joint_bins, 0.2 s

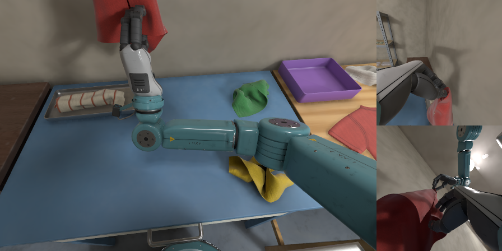R joints 67 0 -85 83 -92 -90 91, 555 52 1091, 93 -13 34, -34 5 94, 37, tips 15 21 124, 21 73 126, 4 73 125. L joints 159 -2 -115 68 92 -105 156, 579 84 1293, 75 1 -66, 1 -100 0, 0, tips 14 -36 126, 21 -50 126, 4 -51 126. Torso joints 219. Base. Head -6 54. Camera 178 -7 1262, 58 -6 -81, -10 -99 0

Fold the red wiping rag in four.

128 128 128 128 128 128 128 75 128 130 128 128 125 128 128 125 128 128 128 128 128 128 128 128 0 128 128 128 128 128 128 128 128 128 128 128 128 128 128 128
